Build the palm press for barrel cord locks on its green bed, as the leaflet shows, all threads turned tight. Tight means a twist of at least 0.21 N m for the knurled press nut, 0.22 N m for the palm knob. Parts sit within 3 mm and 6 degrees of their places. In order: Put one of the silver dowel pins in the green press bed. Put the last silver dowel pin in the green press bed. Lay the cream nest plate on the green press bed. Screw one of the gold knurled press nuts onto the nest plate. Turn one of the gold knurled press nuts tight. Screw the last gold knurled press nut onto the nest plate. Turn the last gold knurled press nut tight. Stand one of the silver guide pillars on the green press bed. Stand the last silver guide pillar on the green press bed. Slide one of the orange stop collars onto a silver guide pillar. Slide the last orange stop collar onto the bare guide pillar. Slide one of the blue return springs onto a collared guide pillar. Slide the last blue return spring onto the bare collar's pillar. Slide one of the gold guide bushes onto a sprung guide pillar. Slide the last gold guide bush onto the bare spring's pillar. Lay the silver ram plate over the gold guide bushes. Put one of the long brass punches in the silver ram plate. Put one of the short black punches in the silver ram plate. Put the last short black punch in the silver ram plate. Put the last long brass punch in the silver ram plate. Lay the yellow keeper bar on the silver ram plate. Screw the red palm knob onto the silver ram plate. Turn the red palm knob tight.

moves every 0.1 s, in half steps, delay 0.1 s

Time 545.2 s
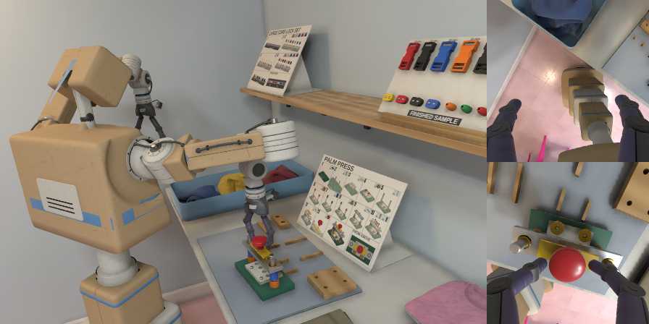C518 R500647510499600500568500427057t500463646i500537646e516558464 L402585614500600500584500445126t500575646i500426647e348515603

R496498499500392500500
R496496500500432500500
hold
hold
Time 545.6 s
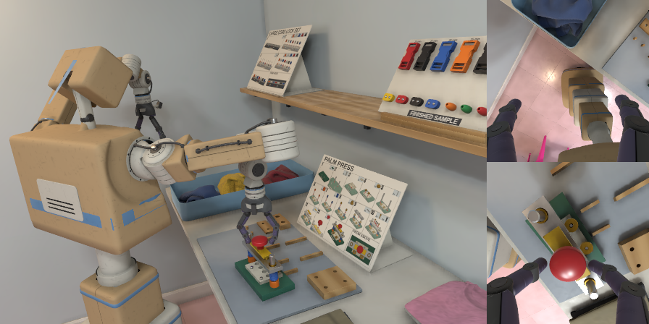C518 R500647510499600500598501479057t500463646i500537646e516558464 L401585614500600500584500445126t500575646i500426647e348515603

R498498498500500500500
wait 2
Rt500505500i500495500
R498496500500502498500
R498496502500504498500t500505500i500495500
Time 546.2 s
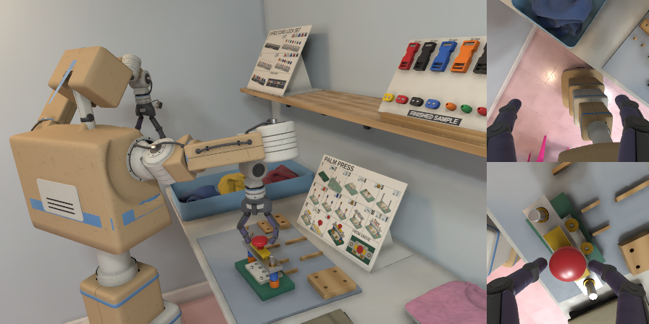C518 R500647510499600500598501480057t500463646i500537646e516558464 L402585614500600500584500445126t500575646i500426647e348515603

R496498502500514500500t500505500i500495500
R496498500500550500500t500500501i500495500
R498498498500586500500i500499500
R498498498500606500500t500508498i500488497e500500500
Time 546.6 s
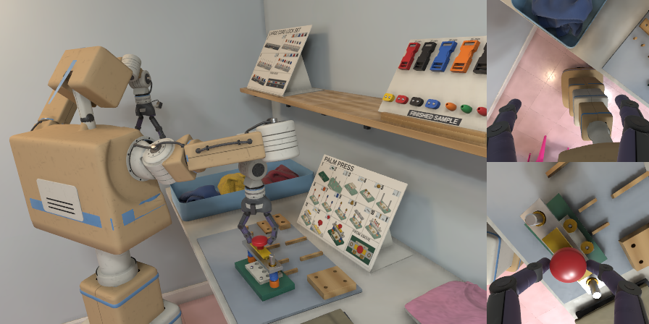C518 R500647510500600500593500464047t500468646i500531647e516558464 L401585614500600500584500445126t500575646i500426647e348515603

R498496498500612500500t500518495i500476493
R496496500500610498500t500524492i500468488
R496496500500612498500t500522493e501496506
R498496500500610500500t500523493i500467488
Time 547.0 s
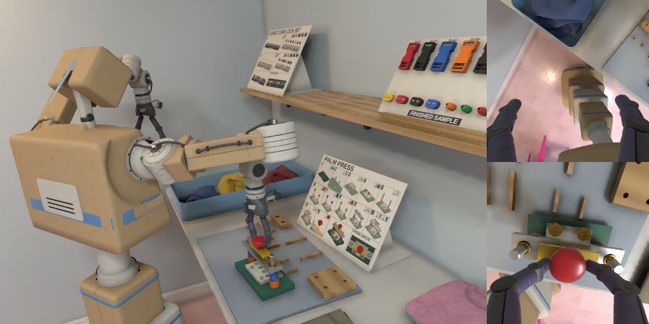C518 R500648510500600500542500409043t500470646i500529646e516559464 L402585614500600500584500445126t500575646i500426647e348515603

R498496500500610500500
R496496500500612500500
R496496500500610500500e499494508
R498496500500612500500
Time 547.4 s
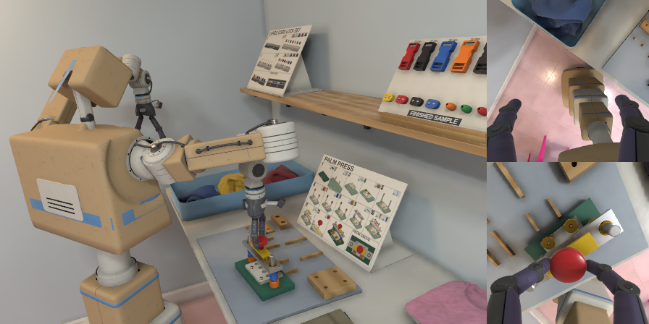C518 R500648510500600500465500406042t500471646i500530646e516559464 L402585614500600500584500445126t500575646i500426647e348515603

R498496500498612500500
R496496499498612500500
R498496498500610500500
R498496498500608500500e498496502
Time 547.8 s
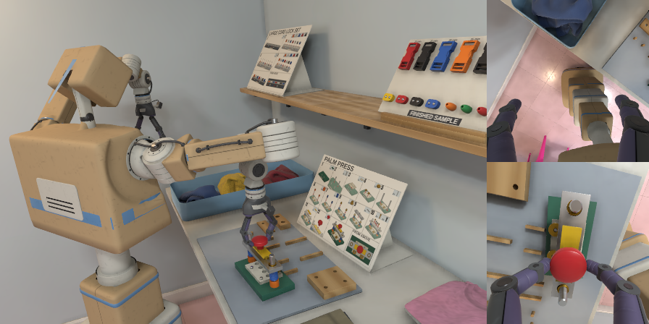C518 R500648510499600500408499461042t500471646i500530646e516559464 L401585614500600500584500445126t500575646i500426647e348515603

R498496498500606500500
R498496500498584500500
R496496499498558500500
R498496500500546500500
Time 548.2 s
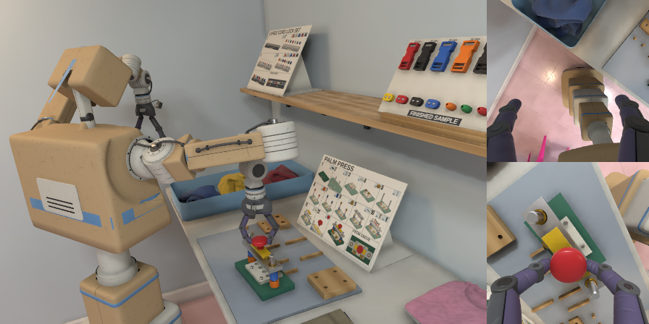C518 R500648510499600500405499531042t500471646i500530646e516559464 L401585614500600500584500445126t500575646i500426647e348515603

R498496500500542498500
R498496498500540500500
R496496499500540500500
R498496498500542500500
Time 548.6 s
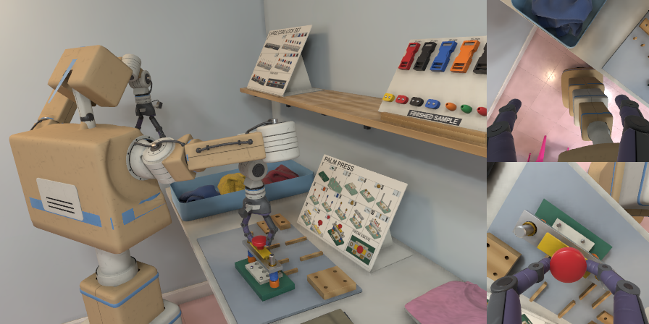C518 R500648510500600500417500556042t500471646i500530646e516559464 L402585614500600500584500445126t500575646i500426647e348515603

R498496500500542500500
R498496500500542500500
R498496498500540498500
R498496498500540498500e499492506
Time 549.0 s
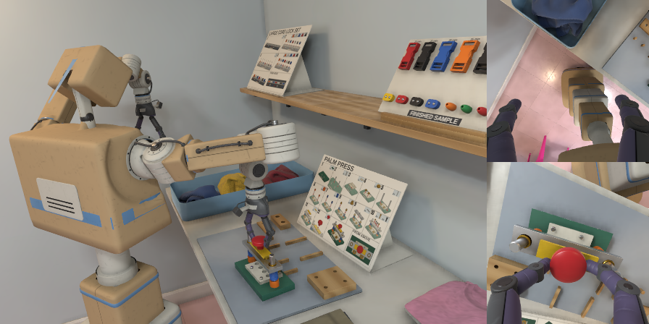C518 R500648510499600500440499580042t500471646i500530646e516559464 L402585614500600500584500445126t500575646i500426647e348515603

R496496500500542500500
R498496500500542500500
R498496498500540500500
R498496498500542500500
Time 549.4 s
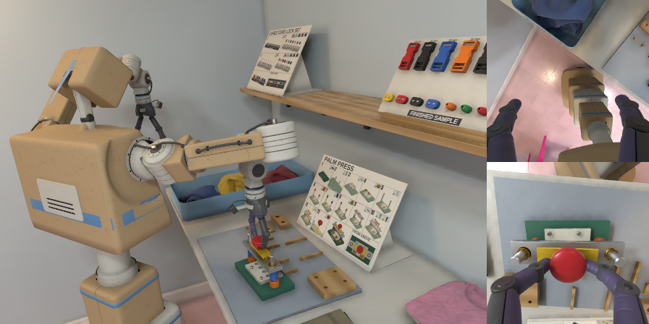C518 R500648510499600500466500594042t500470646i500529646e516559464 L402585614500600500584500445126t500575646i500426647e348515603

R496496499500540500500
R498496500500542500500
R498496500500540500500
R498496498500540500500
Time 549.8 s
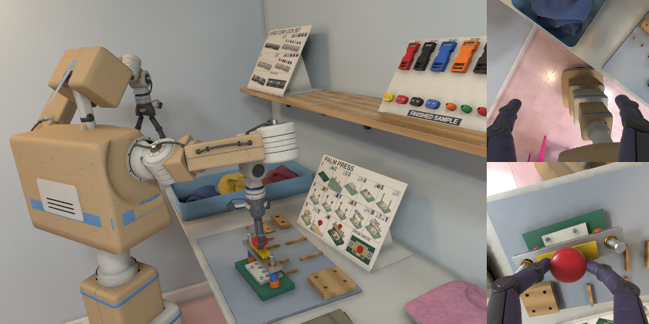C518 R500648510499600500492500600042t500470646i500529646e516559464 L402585614500600500584500445126t500575646i500426647e348515603

R498496498500542500500
R498496498500542500500
R496496500500542500500e501492506
R496496500500542498500
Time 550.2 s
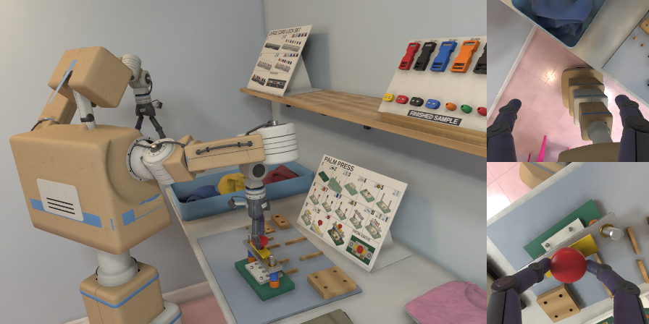C518 R500648510499600500525500597042t500470646i500530646e516560463 L402585614500600500584500445126t500575646i500426647e348515603

R498496500500540498500
R498496498500530500500
R498496498500522500500
R498496498500516500500
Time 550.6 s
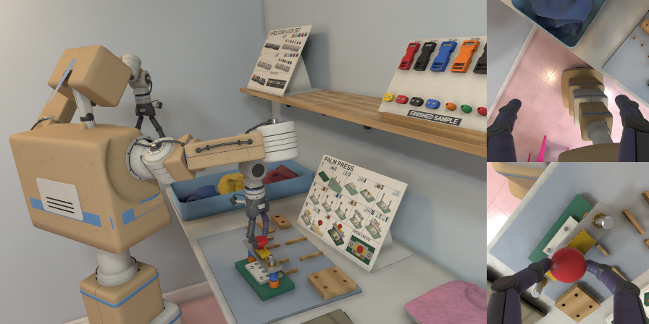C518 R500648510500600500549500587043t500470646i500529646e516559464 L401585614500600500584500445126t500575646i500426647e348515603

R498496498500516500500
R498496498500496500500
hold
hold
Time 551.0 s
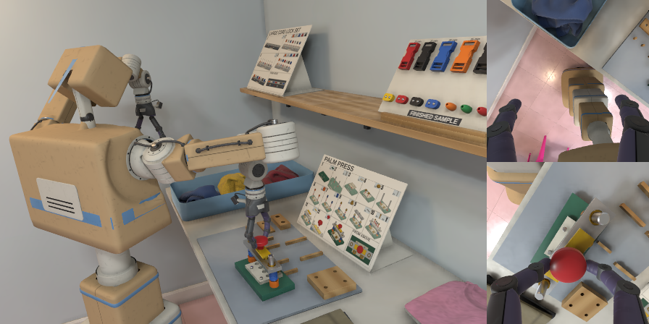C518 R500648510499600500557500582043t500470646i500529646e516559464 L402585614500600500584500445126t500575646i500426647e348515603

hold
hold
R496496500500508500500
R496496500500514500500
R498496500500516500500
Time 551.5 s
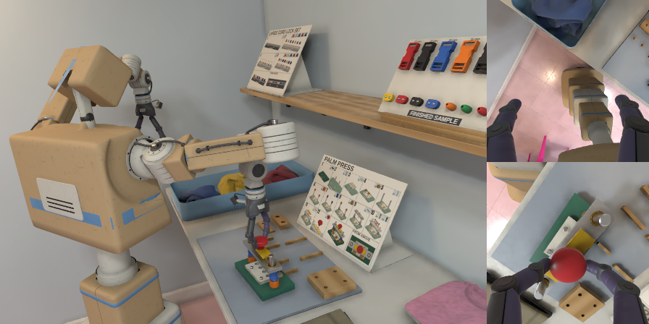C518 R500648510499600500554500584042t500470646i500529646e516559464 L402585614500600500584500445126t500575646i500426647e348515603

R498496500500518498500
R498496498500520498500
R498498498500518500500
hold
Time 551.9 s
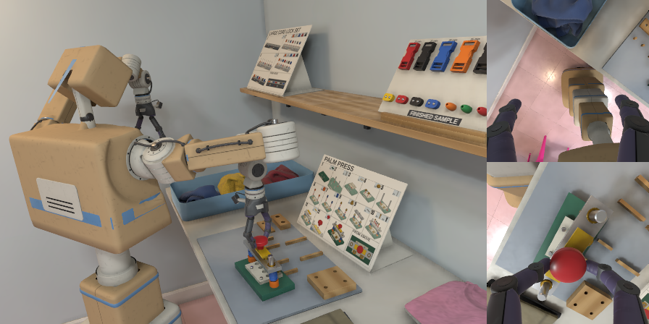C518 R500648510500600500562500578043t500470646i500529646e516559464 L401585614500600500584500445126t500575646i500426647e348515603

R498496500500506500500
hold
hold
R498496500502498500500
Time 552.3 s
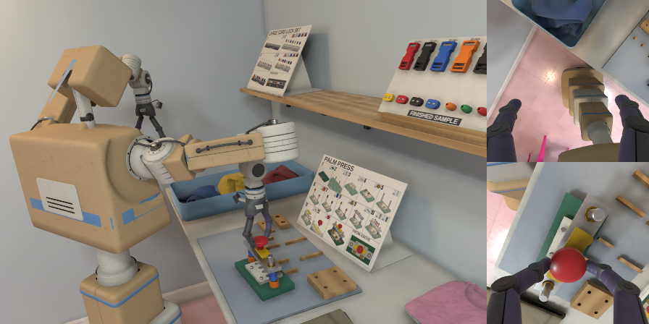C518 R500648510499600500567501574043t500470646i500529646e516559464 L402585614500600500584500445126t500575646i500426647e348515603

R498496500502494500500
R498496500500494500500
R496496500500494498500
R496496500500492498500
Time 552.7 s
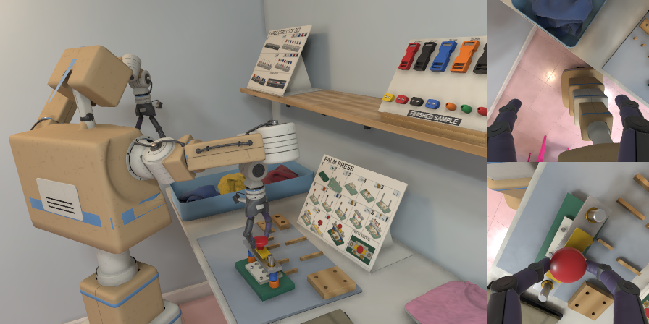C518 R500648510499600500564501577042t500470646i500529646e516559464 L402585614500600500584500445126t500575646i500426647e348515603

R496496500500492500500
R498496500500492500500
R496496500500492500500
R496496500500494500500
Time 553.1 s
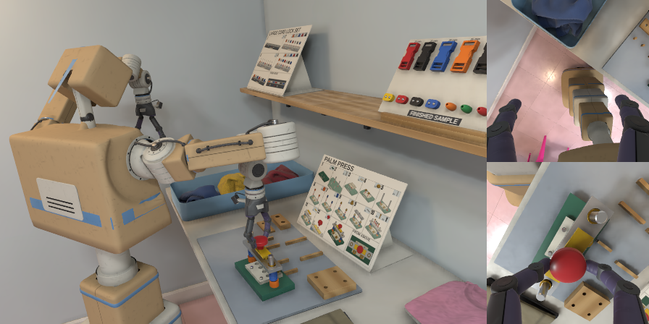C518 R500648510500600500559500580042t500470646i500529646e516559464 L402585614500600500584500445126t500575646i500426647e348515603

hold
hold
R496496500500498500500
hold
hold
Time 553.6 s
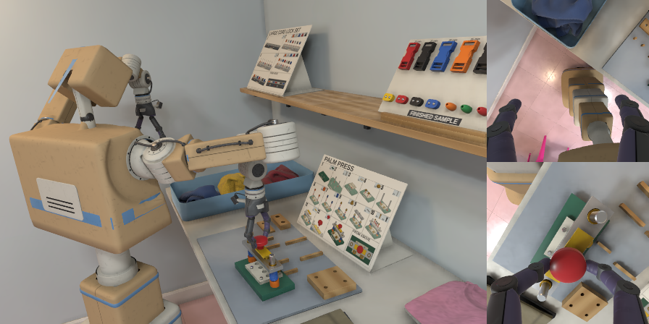C518 R500648511500600500557500582042t500470646i500529646e516559465 L402585614500600500584500445126t500575646i500426647e348515603

hold
R496496499
hold
hold
R496496499
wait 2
Rt500517495i500474491
Rt500506499i500491498
Rt500499500i500501500
Rt500497500i500503500
Rt500495500i500504500
Rt500492500i500507500
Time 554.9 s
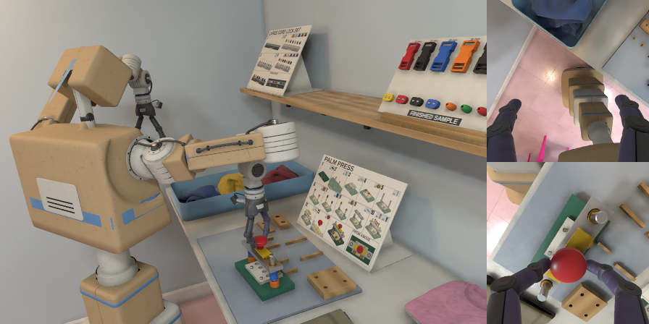C518 R500648510500600500557500582046t500469646i500531646e516559465 L402585614500600500584500445126t500575646i500426647e348515603

Rt500494500
Rt500497500i500503500
R498496498
R498484498
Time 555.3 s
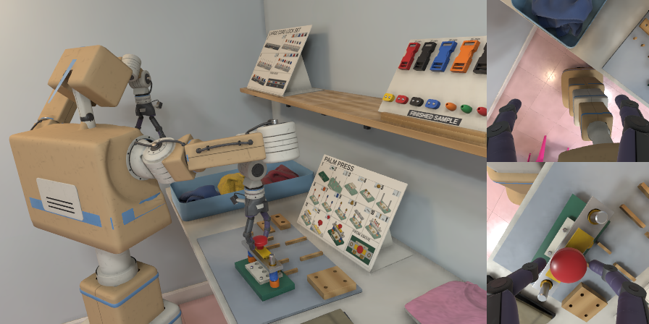C518 R499648510500600500557500582059t500462646i500538646e516559465 L402585614500600500584500445126t500575646i500426647e348515603

R498468498
R496448500
R498432500e493470493
R502426502e491460495
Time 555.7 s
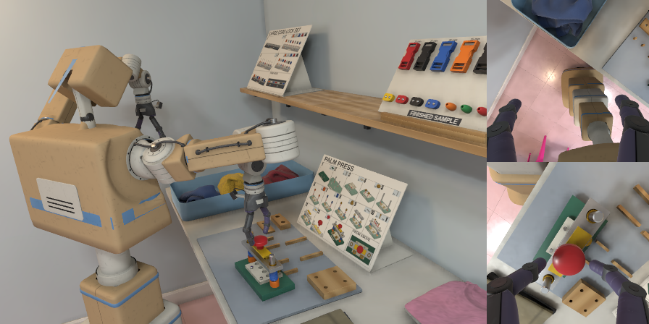C518 R499642510500600500557500582059t500462646i500538646e515558463 L402585614500600500584500445126t500575646i500426647e348515603

R507428505e490452497
R507442505e490456501
R506460503e490466503
R502478502
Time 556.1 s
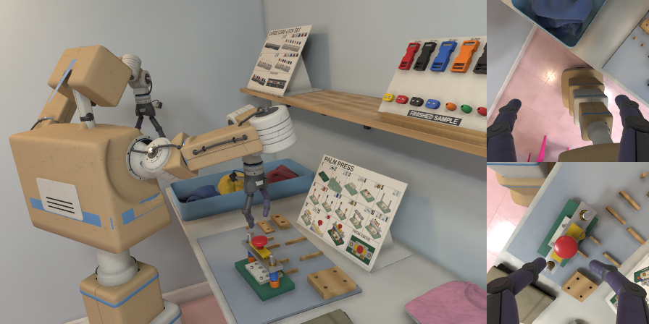C518 R501628511500600500557500582059t500462646i500538646e513549461 L401585614500600500584500445126t500575646i500426647e348515603

hold
hold
hold
hold
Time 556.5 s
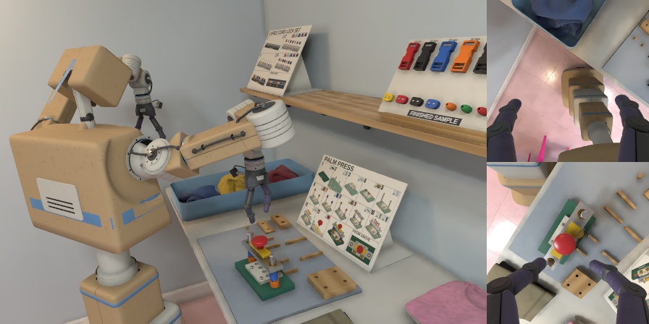C518 R502626511500600500557500582059t500462646i500538646e513547461 L402585614500600500584500445126t500575646i500426647e348515603

hold
hold
hold
hold
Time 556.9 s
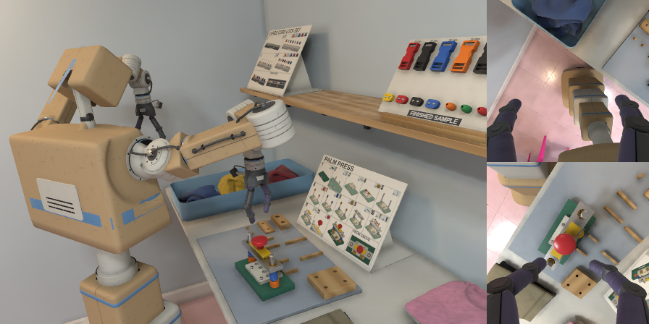C518 R502626511500600500557500582059t500462646i500538646e513547461 L402585614500600500584500445126t500575646i500426647e348515603

hold
hold
hold
hold
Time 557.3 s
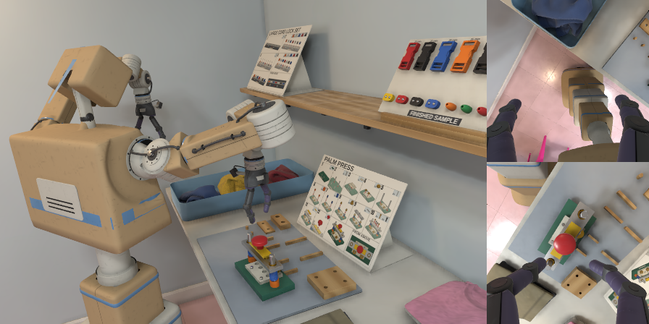C518 R502626511500600500557500582059t500462646i500538646e513547461 L402585614500600500584500445126t500575646i500426647e348515603

done
